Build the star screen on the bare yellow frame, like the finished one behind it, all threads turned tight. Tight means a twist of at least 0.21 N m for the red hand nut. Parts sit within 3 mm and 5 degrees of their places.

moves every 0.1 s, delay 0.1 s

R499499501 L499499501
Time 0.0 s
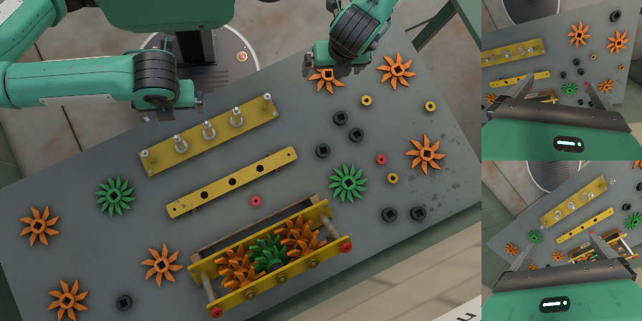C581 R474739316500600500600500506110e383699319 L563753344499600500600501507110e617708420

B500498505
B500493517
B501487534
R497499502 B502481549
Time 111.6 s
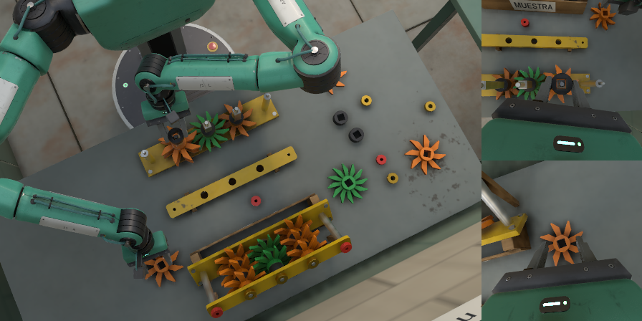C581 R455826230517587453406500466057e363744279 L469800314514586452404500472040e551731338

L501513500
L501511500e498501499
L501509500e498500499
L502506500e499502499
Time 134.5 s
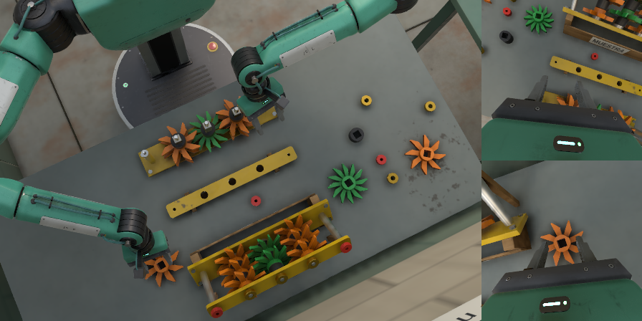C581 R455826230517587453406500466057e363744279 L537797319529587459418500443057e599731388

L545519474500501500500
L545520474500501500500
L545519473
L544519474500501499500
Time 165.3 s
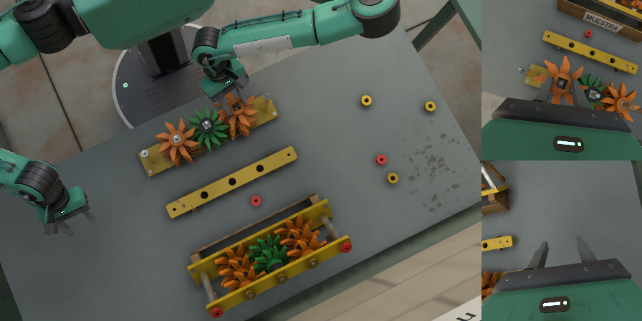C581 R410802255522587455410500457057e314748316 L509798334530586460419500441040e580720364

R501500499 L501514500
L501511500
L501508499
L501505499
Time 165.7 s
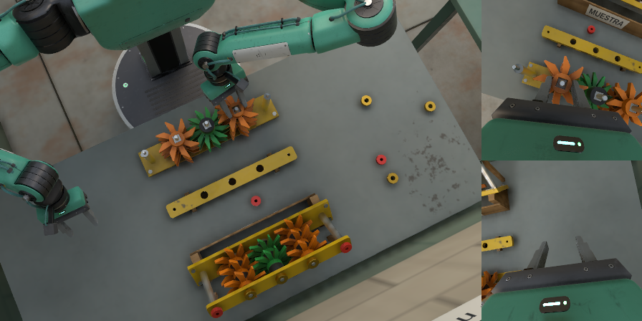C581 R410802255522587455410500457057e314748316 L509803334530586460419500441040e579723362

hold
hold
hold
L501506500
L501511500500500500512
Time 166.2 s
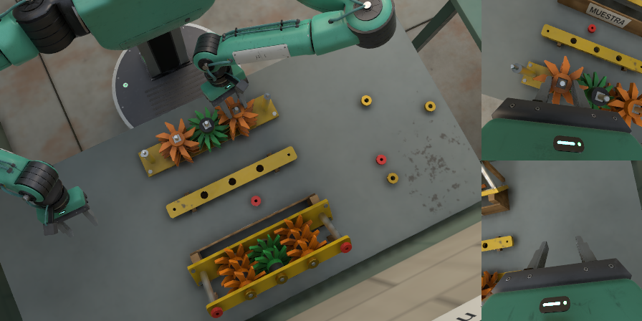C581 R410802255522587455410500457057e314748316 L509805334530586460419500441040e579724361

L501509500
hold
hold
R502500500 L501499499
R507493501500502500500 L501489499
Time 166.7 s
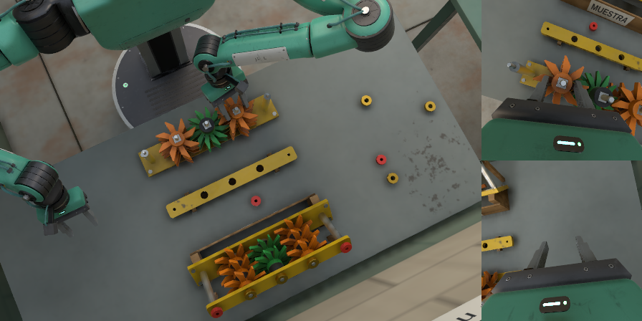C581 R410802255522587455410500457057e314748316 L509807334530586460419500441052e579725361

R514487504501504500500 L502476499
R527491508502508500500 L510465500
R537500511502512499500e530476466 L520462501500500500495
R541506511503514499500 L536474501
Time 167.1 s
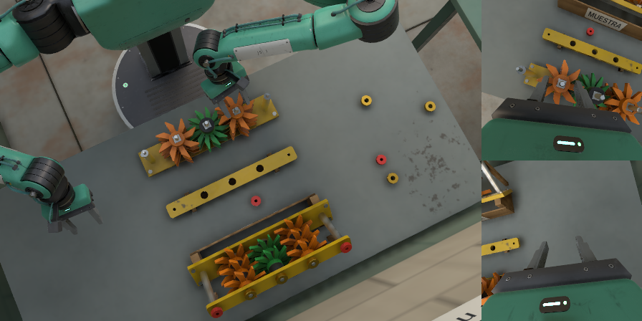C581 R418798258518587454406501465057e322742307 L511795335530586459419500441050e584717371

R539508511503515499500 L549489502500499500500
R536510511503516499500 L554500503e538513562
R533509510503516499500 L554504503500499500500e533516563
R530509510503515499500 L553507503
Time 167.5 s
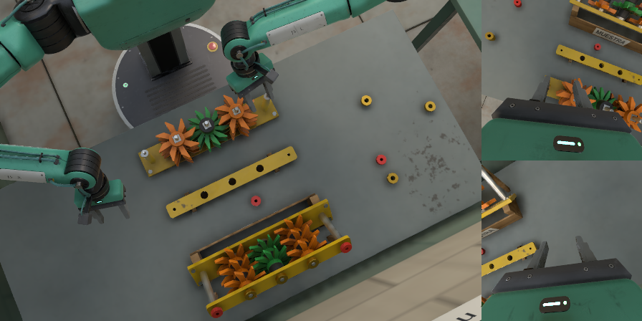C581 R432801262510589455401503484057e336736295 L529791336530586460420500441047e596719390

R529508509503515499500 L553511503501499500500
R528508509503516499500 L553513503
R528509508503516499500 L552513502500499500500
R527508508503516499500e541496483 L552514502
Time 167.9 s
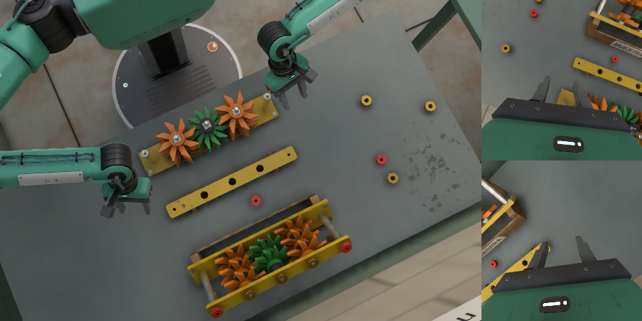C581 R446805267500590457401505511057e359732283 L554795338530587461420500440047e607733422

R526508508503515499500e540496486 L552514502500499500500
R526508508503515498500e539497489 L552514502
R526508508503516498500 L552513502500499499500
R526508509504516499500 L552513502500498499500
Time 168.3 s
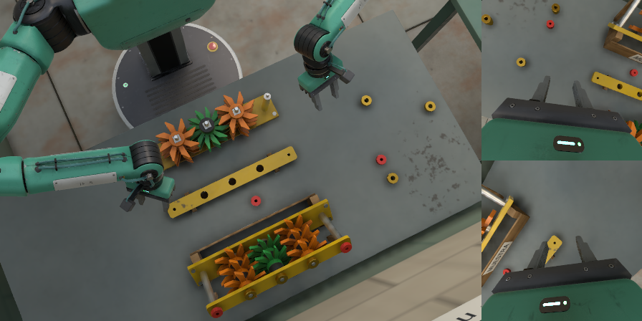C581 R455807271493592461405505530057e372731279 L574800339530587461421500439047e608740437

R527508509504515499500 L552513502e496511528
R527508509503515499500 L552514501
R527508509503516499500 L552513501500499500500
R528508509503516499500 L552514502
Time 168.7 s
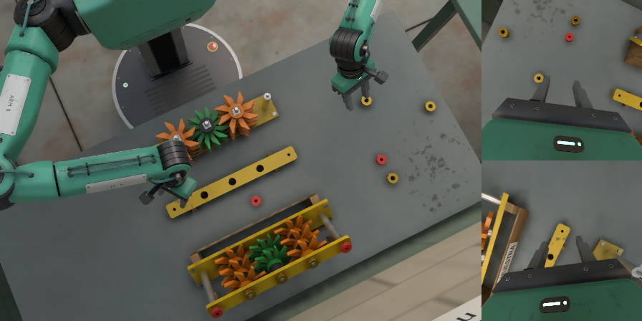C581 R468810276485594469416505554057e391733275 L599806341531587461422500438047e606748452

R528509509503515499500 L552513502
R529509509503515498500 L552514503500499499500
R530509510503515498500e536507501 L552513502
R533509511503515499500 L551513502500499500500
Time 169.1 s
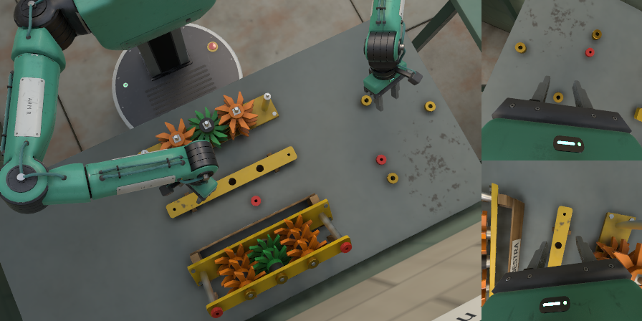C581 R479813280480595476429503570057e402736275 L619811343532587462423500437047e605750455

R535510511503515499500 L551513502500499500500
R537512512503515499500 L551514502
R537514512502514498500 L549514502e502496490
R530518509502510499500 L539517501500499500500e503497489
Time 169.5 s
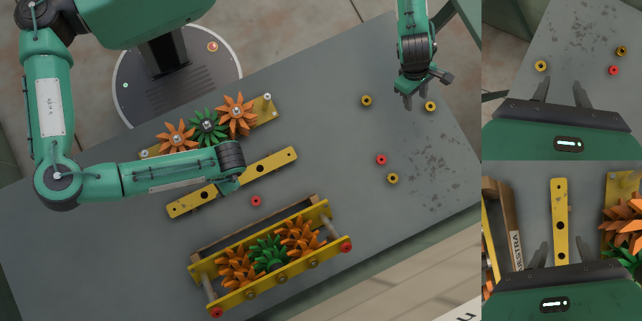C581 R496818286477596485449501586057e423742277 L644818345532587462423500436047e606750453

R521520506501506499500 L527519500e503502490
R512518503501503499500 L515519500
R505512501 L507513500500500499500
R501506500500501499500 L502507500
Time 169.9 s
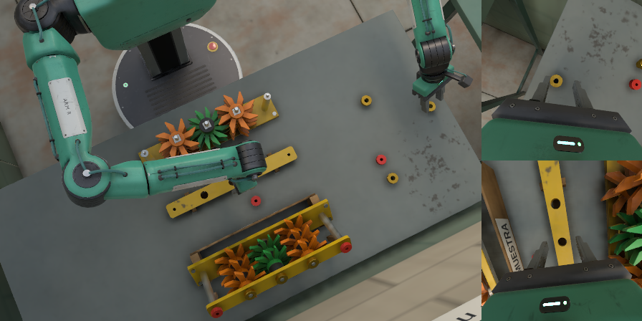C581 R504825289476597489457500590057e429747279 L655825345532587462424500435047e607751449

hold
R500501499500500500500
L499500499
hold
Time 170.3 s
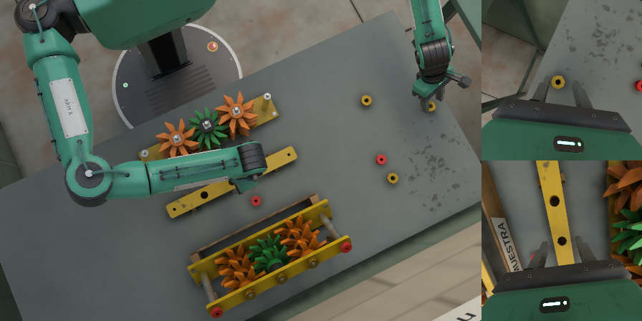C581 R505826289477597489457500590057e430748279 L655826345533586462424500435047e607751449

hold
hold
R498501499 L498500499
R497501499 L497500499
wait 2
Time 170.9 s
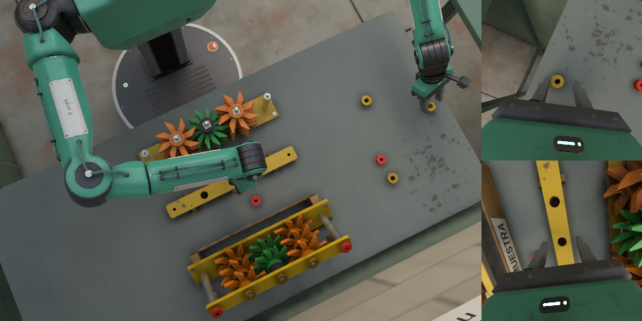C581 R504826289477597489457500590057e429748279 L654826345533586462424500435047e607751450

L500500499
hold
R501506499
R503514500
R503519500e507508502
R501517499e506505502
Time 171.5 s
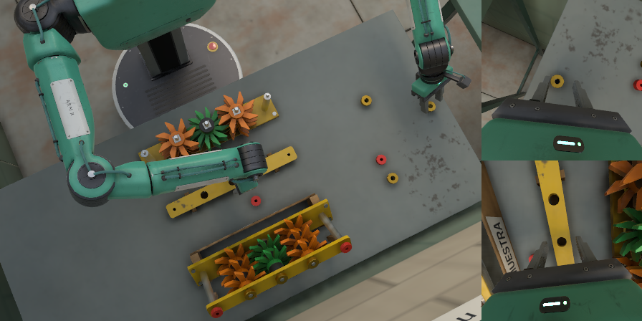C581 R505831289477597489457500590057e431750279 L655826345533586462424500435047e607751450

R499512498e502505501 Le501501500
R499508499
R500505499
R499504499
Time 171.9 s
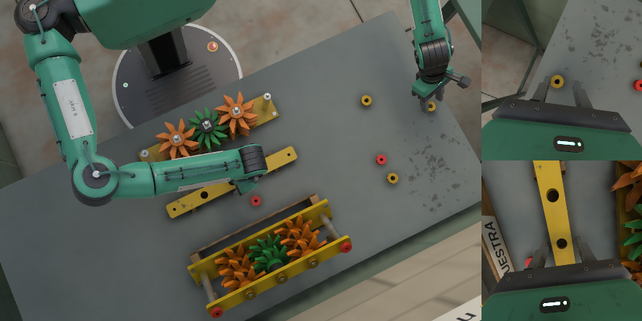C581 R505834289477597489457500590057e431752279 L654826345533586462424500435047e607751450

hold
R499500499500499500460
R499501500500499500460
R500501499500500500460
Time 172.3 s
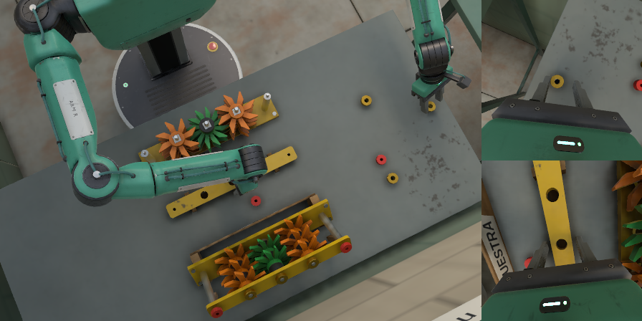C581 R505834289477597489456500590057e431752279 L654826345533586462424500435047e607751450

hold
R499501499500500500460
R499501499500500500490
R499499500500500500490
R499489500500500500490
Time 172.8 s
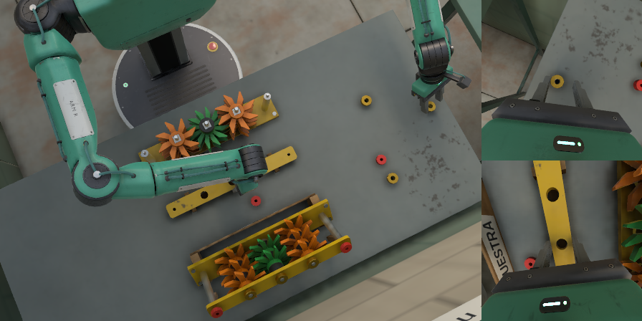C581 R505834289477597489457500590042e431752279 L655826345533586462424500435047e607751450

R498476501
R496462506
R494453512e493471500
R492450518e492467501
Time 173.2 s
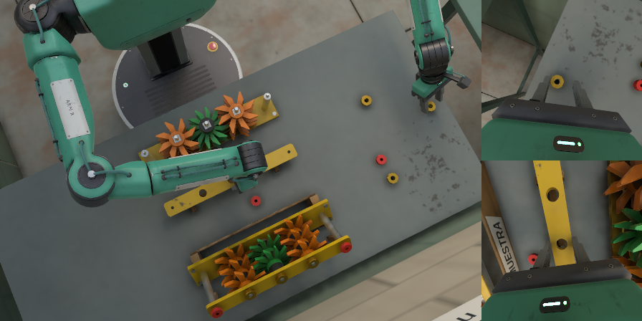C581 R504823291477597488457500590042e429744279 L655826345533587462424500435047e607751450

R490451521
R488454523
R487456524
R485461529e492476503
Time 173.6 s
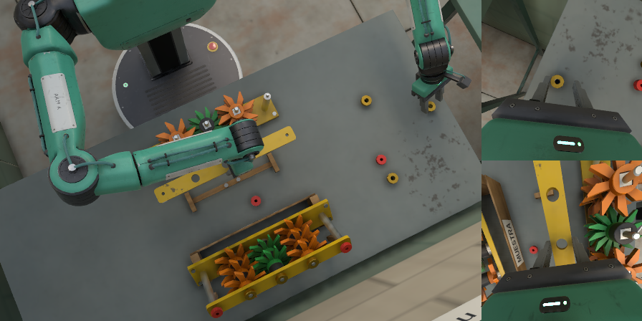C581 R500803300477597488457501590042e425733279 L655826345533586462424500435047e607751450

R483468535e494477504
R481479540e497483504
R480491542e500490503
R483506534e503499501
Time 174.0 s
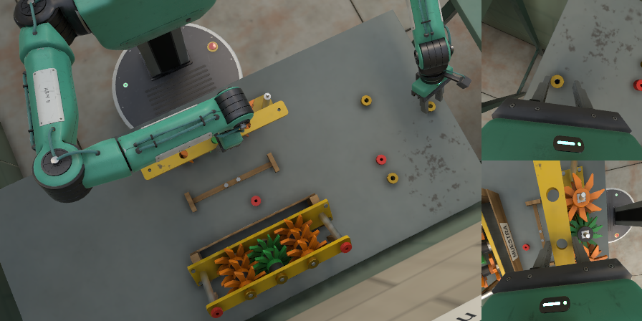C581 R492791316477597488457501590042e423725281 L654826345533586462424500435047e607751450

R488516524e505506499
R493518513e505507499
R497514505e504506499
R499507500e503504500
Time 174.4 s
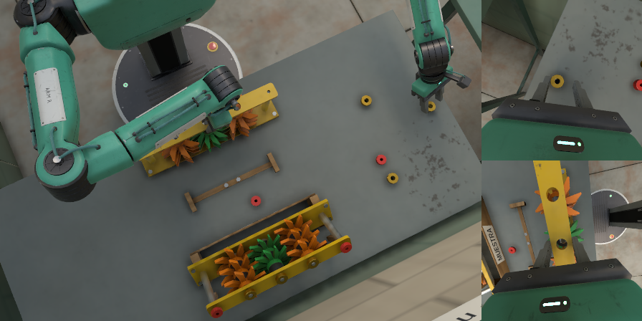C581 R488797325477597488457501590042e424728280 L654826345533586462424500435047e607751450

Re501501500
hold
hold
R500501499
R500502499
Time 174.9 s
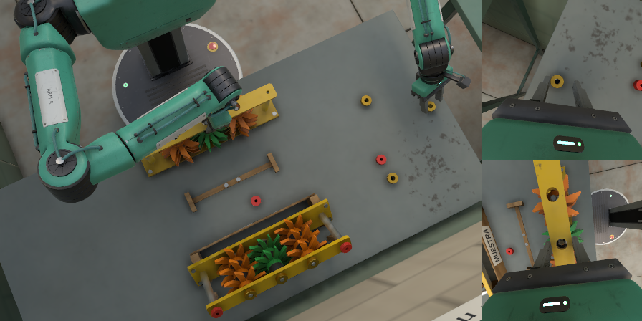C581 R488798325477597488457500590042e425729280 L654826345533586462424500435047e607751450

R500504499
R500505499
R500504499 L500501499
R500503499 L502503499
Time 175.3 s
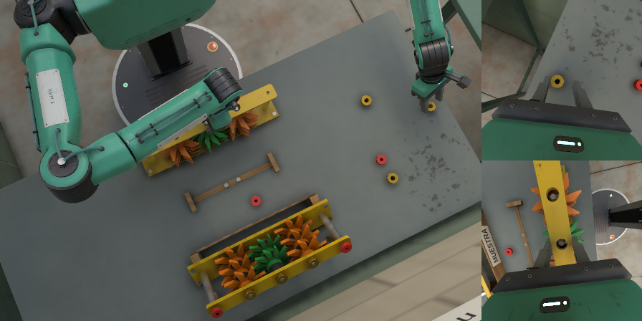C581 R488800325477597488457500590042e425730280 L654826345533586462424500435047e607751450

R500502499 L504504500
L504504500
R499501498 L504504500
R499502499 L503504499
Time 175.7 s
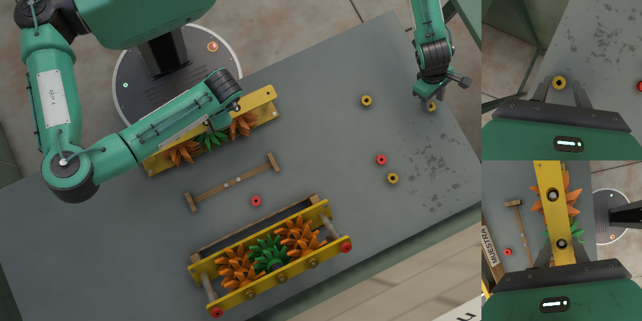C581 R488801325477597488457500590042e425730280 L656828346533586462424500435047e607751449

R499502499 L502504499
R500502499 L500505499
R500502499 L500506499
R500503499 L499506499
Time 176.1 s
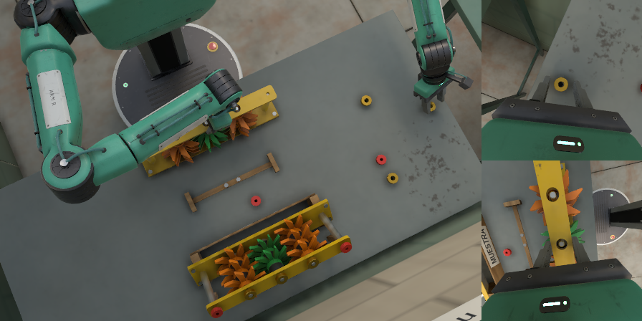C581 R488802325477597488457500590042e426731280 L657830346533586462424500435047e607752448

R499503499 L499506499
R499503499 L499506499
R499503498 L500506499
R500504498 L500505499
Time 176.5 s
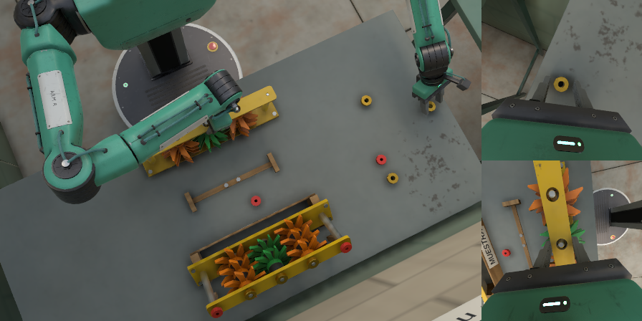C581 R488804325477597488457500590042e426732280 L657832346533586462424500435047e607752447

R500505499 L500504499
hold
hold
hold
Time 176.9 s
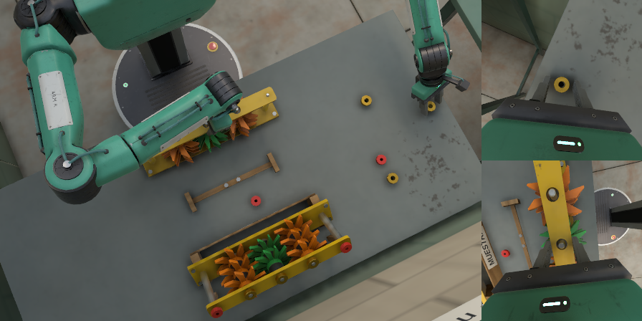C581 R488805325477597488457500590042e426732280 L657833346533586462424500435047e607752447

R500499499
hold
L499500499
R499500499
R499501499500500500510 L499500499500500500460
L500500499500500500460
L500501499500500500460
hold
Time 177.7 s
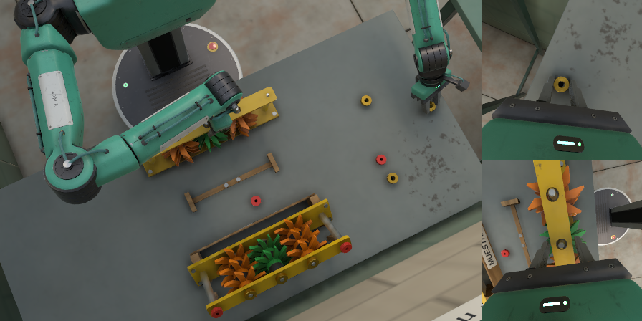C581 R488805325477597488457501590052e426732280 L657833346533586462424500435030e607752447

R500498498 L498498499
R499489499 L495487499
R501478497 L488476498
R506470487501496499500 L472471497500501500500
